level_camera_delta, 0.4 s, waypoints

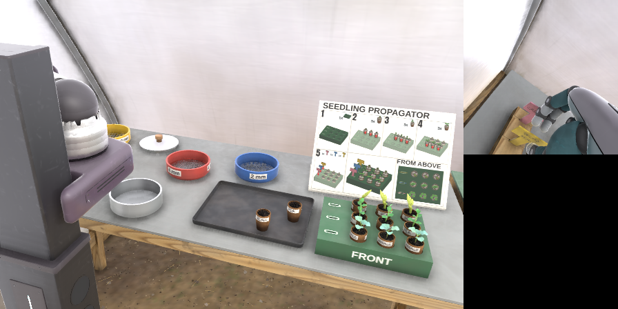R -639 544 1464, 0 100 0, 30 0 96, 22, tips 15 28 125, 24 65 125, 6 65 126, -10 40 66, -22 39 59. Base. Camera 662, 1 44 90, 100 -3 0

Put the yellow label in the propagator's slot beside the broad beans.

R500518499500500500484t500509500i500492500m500490500r500500500l500500500
